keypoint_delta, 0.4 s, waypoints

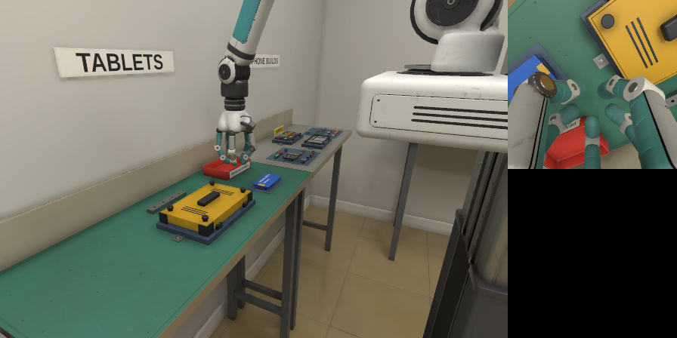R -53 284 852, 0 100 0, -90 0 43, 32, tips 0 -26 146, 22 -7 147, 14 19 147, -14 19 147, -22 -7 147. Base. Camera 401, 0 35 94, 100 -1 0

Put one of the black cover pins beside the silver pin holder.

R442516472487500491511499511t500503501i499500500m499499500r501499500l501500500 B500500500
